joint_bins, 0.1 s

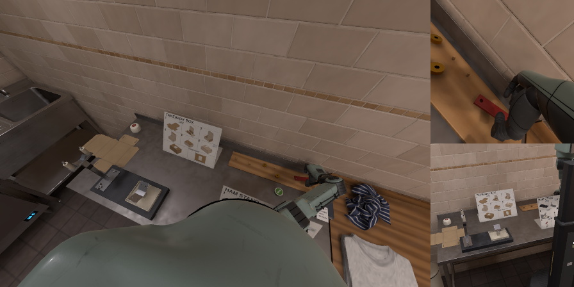R joints 39 36 46 36 -56 -70, 686 -349 47, 12 -8 -99, 96 25 9, 25, tips 22 26 129, 22 87 131, 7 53 89, -13 49 80. Torso joints 792. Base. Head 24 53. Camera 97 30 914, 55 24 -80, 41 -91 0

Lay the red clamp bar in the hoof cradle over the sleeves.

128 130 120 131 133 123 55 128 128 128 128 128 128 128 128 128 128 128 128 128 128 128 128 128 128
